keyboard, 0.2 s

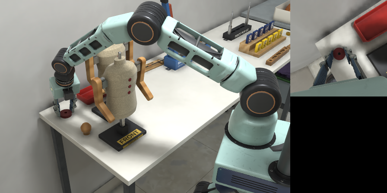R -310 774 1070, -17 93 32, 88 0 48, 43. Camera 799, 0 55 83, 100 -1 0

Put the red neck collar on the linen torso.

> d1 r28 s1 x9
